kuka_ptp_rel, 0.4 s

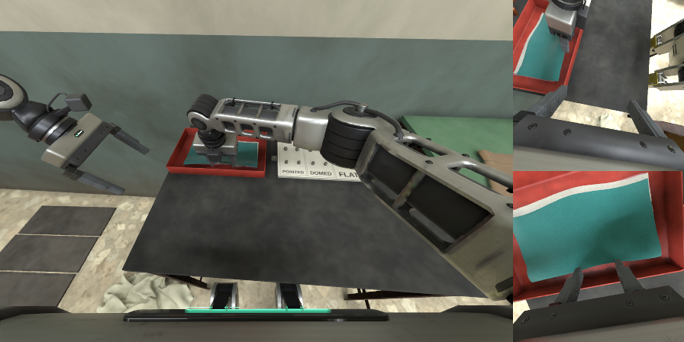R joints 75 -9 -90 62 66 -83 76, 478 108 38, 18 -1 -98, -6 -100 0, 58. L joints 91 83 -96 107 122 -73 -76, 369 295 145, -3 -57 -82, -100 6 0, 109. Torso joints 393. Base. Head 0 52. Camera 115 0 459, 61 0 -79, 0 -100 0

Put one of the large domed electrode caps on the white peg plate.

R: PTP_REL {A1 2.15, A2 2.00, A3 1.73, A4 4.39, A5 0.70, A6 -2.91, A7 1.37}
